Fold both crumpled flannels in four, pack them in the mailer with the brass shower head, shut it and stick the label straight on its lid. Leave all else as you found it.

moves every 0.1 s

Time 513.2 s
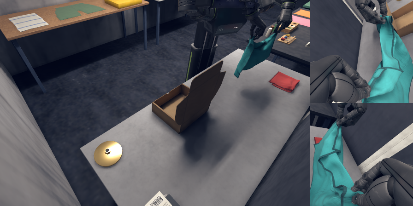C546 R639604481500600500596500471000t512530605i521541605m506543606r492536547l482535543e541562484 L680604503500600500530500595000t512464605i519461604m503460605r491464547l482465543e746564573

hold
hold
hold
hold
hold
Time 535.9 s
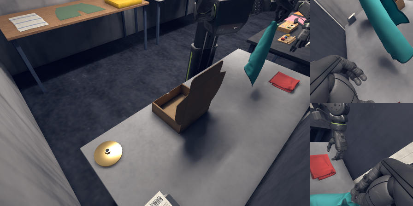C546 R667584490500600500595500467000t513532605i520537604m507541607r491536547l482535543e569544487 L720631502500600500560500580036t513485604i520437606m505436605r492467555l482467550e751590591

R475532496 L492512478e502489476
R470545492 L490514474e502487470
R475549489 L491512477
R485551487e491518489 L494507487
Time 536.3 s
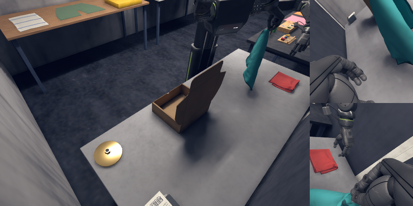C546 R659596487501600500595500467000t513532605i520537604m507541607r491536547l482535543e562549485 L718634494500600500560500580036t513485604i520437606m505436605r492467555l482467550e752587583

R495551487e500518488 L497504495
R501550484e505519487 L498502499
R504547480e509521486 L496503500
R504544474 L492506498
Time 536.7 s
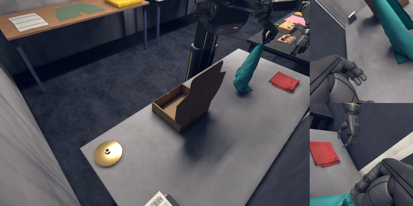C546 R659610483500600500595500468000t513532605i520537604m507541607r491536547l482535543e563555481 L718636493500600500560500580036t513485604i520437606m505436605r492467555l482467550e752587582

R505542469 L489509497
R505540466 L487511497
R506538464 L486512497
R507537464 L486513497
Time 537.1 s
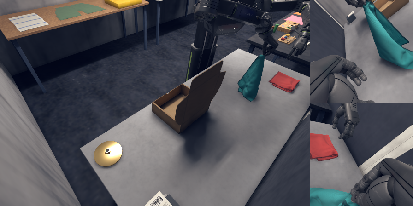C546 R661626472500600501595500468000t513532605i520537604m507541607r491536547l482535543e566563476 L714639492500600500560500580036t513485604i520437606m505436605r492467555l482467550e752587579

R507537463e514525489 L485513497
R507536462 L484514497
R507535461 L482514497500499500500
R507534460 L480514497500498500500
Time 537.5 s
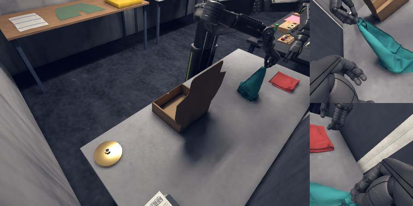C546 R664638459500600501595500468000t513532605i520537604m507541607r491536547l482535543e570571473 L710644490500600500560500580036t513485604i520437606m505436605r492467555l482467550e752587576

R508533459 L479514496500496500500
R508531458 L477515496500495500500
R508530457 L475514496499495500500e497495479
R508529456 L474514496499494500500
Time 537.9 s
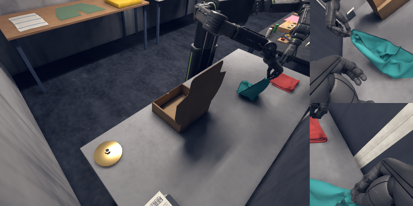C546 R667647448500600501595500468000t513532605i520537604m507541607r491536547l482535543e575582470 L704648489500600501557500582036t513485604i520437606m505436605r492467555l482467550e751586570

R509529456 L474514497499494500500
R509528456 L474515497500494500500
R509529456 L474515497500494500500
R509528456 L474515496500494500500
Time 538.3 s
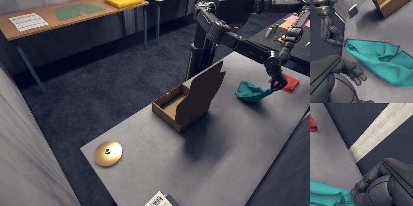C546 R670658431500600501595500468000t513532605i520537604m507541607r491536547l482535543e584594470 L695654487500600500551500586036t513485604i520437606m505436605r492467555l482467550e750586563

R508528459 L475514496500494500500
R505520471 L481510498
hold
L495501501499499500500
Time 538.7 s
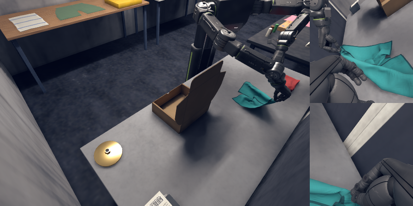C546 R673666420500600501595500468000t513532605i520537604m507541607r491536547l482535543e594604473 L689658486500600500546500589036t513485604i520437606m505436605r492467555l482467550e749588557

hold
R499498501
hold
hold
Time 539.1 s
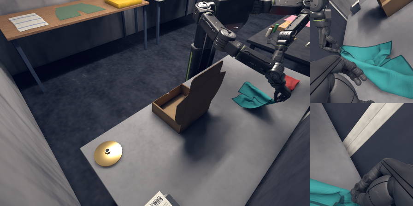C546 R673666420500600500595500468000t513532605i520537604m507541607r491536547l482535543e595605473 L688658486500600500546500589036t513485604i520437606m505436605r492467555l482467550e749588557

hold
L499500501
R499498502 L500500501
hold
L500500501
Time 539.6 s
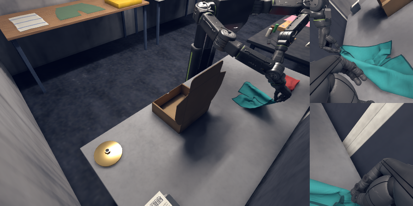C546 R673665420500600500595500468000t513532605i520537604m507541607r491536547l482535543e595604473 L689658486500600500546500589036t513485604i520437606m505436605r492467555l482467550e749588557

R499498501
hold
hold
hold
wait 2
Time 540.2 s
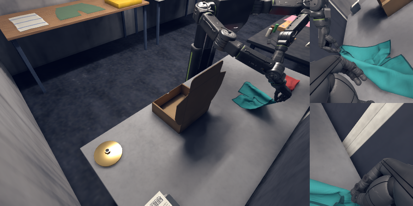C546 R673665420500600500595500468000t513532605i520537604m507541607r491536547l482535543e595604473 L689658486500600500546500589036t513485604i520437606m505436605r492467555l482467550e749588557

hold
hold
hold
L495502500501492500500
L491504499501485500500t500499500
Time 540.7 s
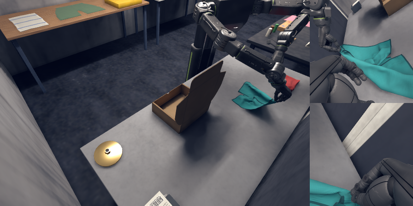C546 R673665420500600500595500468000t513532605i520537604m507541607r491536547l482535543e595604473 L689658486500600500544500590036t513485604i520437606m505436605r492467555l482467550e749588557

L487506498500479500500
L485506497500477500500i500501500m500501500e492511478
L485506497499476500500e491510476
L485506496499476499500t500499500
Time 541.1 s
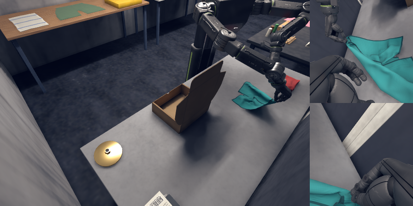C546 R673665420500600500595500468000t513532605i520537604m507541607r491536547l482535543e595605473 L684661485500600501518499598034t513484604i520437606m505437605r492467555l482467550e747592551

L485506497499476500500
L486506497499476500500
L486506497499476500500
L486506497500476500500
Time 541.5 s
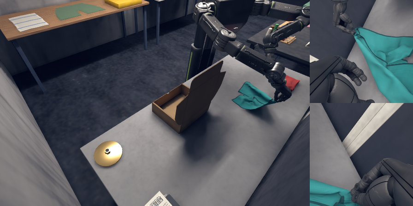C546 R673665420500600500595500468000t513532605i520537604m507541607r491536547l482535543e595605473 L680663483500600500492500600033t513484604i520438606m505437605r492467555l482467550e743596543

L486506497500476500500e478507467
L486506497500476500500i500501500e477500466
L485507497500476499500m500501500e472493462
Re503501501 L485507497500476499500i500501500e466479459
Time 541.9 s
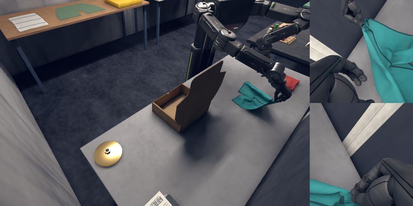C546 R673665420500600500595500468000t513532605i520537604m507541607r491536547l482535543e595605473 L677665482500600500469500595033t513483604i520438606m505438605r492467555l482467550e736597532

L485507497500476500500e459468457
L486506497500476500500i500501500e455461459
L487507497500476499500t500499500e450464462
R499499502 L487507497500476499500t500499500e450471467
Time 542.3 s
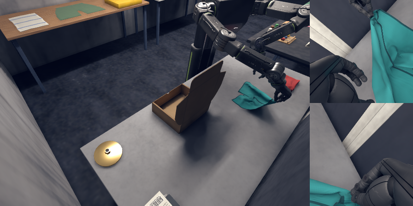C546 R673665420500600500595500468000t513532605i520537604m507541607r491536547l482535543e595604473 L672667481499600500445499583032t513483604i520439606m505438605r492467555l482467550e723587519

L487507496500476499500m500501500e452479472
L487507496500476500500e455486477
L486508496500476500500e457491480
L486510496500476500500e460495483
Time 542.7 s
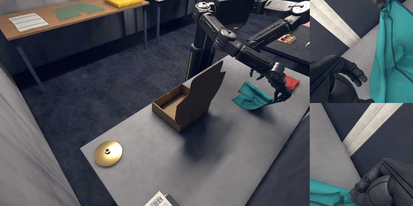C546 R673665420500600500595500468000t513532605i520537604m507541607r491536547l482535543e595604473 L667671479500600500422500563031t513483604i520439606m505439605r492467555l482467550e708581511

L485511496500476500500e461499485
L485512496500476500500e463503487
L485513496500476500500e463508488
L485514495500477500500e466509490
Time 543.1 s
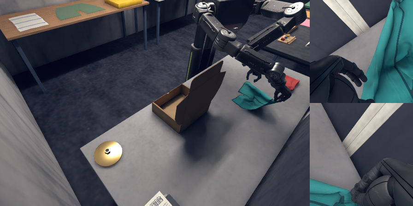C546 R673665420500600500595500468000t513532605i520537604m507541607r491536547l482535543e595604473 L663675478500600500408500540031t513483604i520439606m505439605r492467555l482467550e696581506

L485515494500477500500e467513491
L485516494500477500500e466516492
L485517494500476500500e469517494
Re503498501 L485519494499477500500e470520495
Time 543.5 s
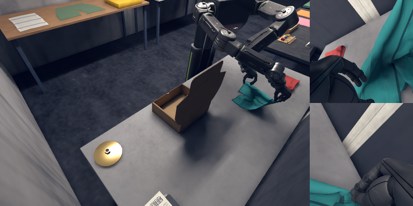C546 R673665420500600500595500468000t513532605i520537604m507541607r491536547l482535543e595605473 L658680476500600501402500518031t513483604i520439606m505439605r492467555l482467550e685585503

L486521495499480500500e473523496
L488524496499483500500e478526497
L492529498500489500500
L496531499
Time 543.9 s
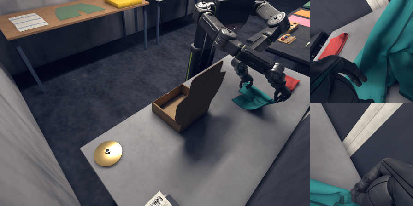C546 R673665420500600500595500468000t513532605i520537604m507541607r491536547l482535543e595603473 L654689474500600500400500497031t513483604i520439606m505439605r492467555l482467550e677593502

L499529501
L500523501e499523502
L501514501499500500500
hold
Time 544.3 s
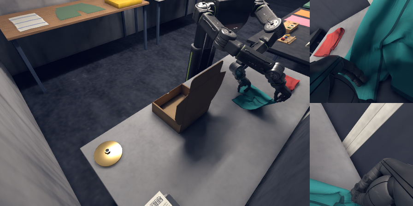C546 R673665420500600500595500468000t513532605i520537604m507541607r491536547l482535543e595603473 L654695473500600500400500496030t513483604i520440605m505439605r492467555l482467550e676601502

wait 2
Lt500499500i500499500
hold
Li501498500
hold
Lt500495500i500503500m500504500
L500501501i500503501
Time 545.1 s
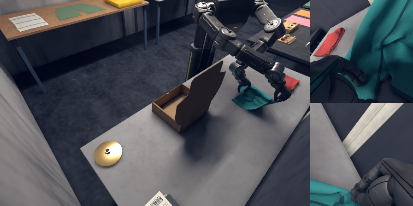C546 R673665420500600500595500468000t513532605i520537604m507541607r491536547l482535543e595604473 L654695474501600500400501496030t513482604i520440605m505440605r492467555l482467550e676601502

Lt500495500m500504500
Lt500496500i500504500m500504500
Lt500496500i500505500m500504500
Lt500496500i500505500m500504500
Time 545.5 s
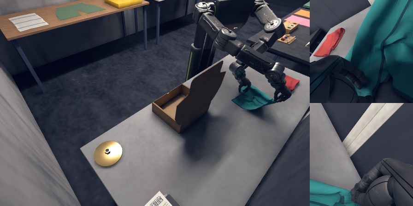C546 R673665420500600500595500468000t513532605i520537604m507541607r491536547l482535543e595604473 L654695473501600500400501496019t513476604i520444605m505446605r492467555l482467550e676601502

Lt500496500i500505500m500505500
Lt500496500i500505500m500505500
Lt500496500i500505500m500505500
Lt500496500i500505500m500505500
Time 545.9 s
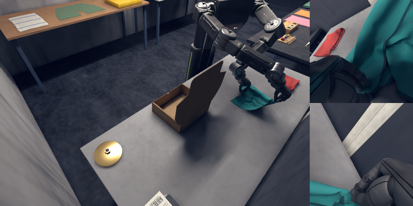C546 R673665420500600500595500468000t513532605i520537604m507541607r491536547l482535543e595604473 L654695473501600500400501496010t513472605i520448605m505451605r492467555l482467550e676601502

Lt500495500i500505500m500505500
Lt500495500i500505500m500505500
Lt500495500i500506500m500505500
Lt500495500i500506500m500505500
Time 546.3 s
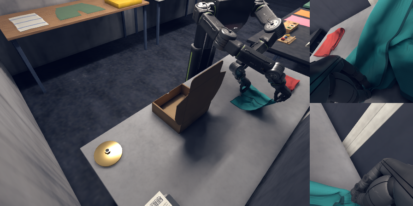C546 R673665420500600500595500468000t513532605i520537604m507541607r491536547l482535543e595604473 L654695474501600500400501496000t513467605i520455606m505458605r492467555l482467550e676601502

Lt500494500m500505500
Lt500492499i499501499
Lt500491497i498506498m499504498
Lt501484495i498508497m499506497r500500498l501500498
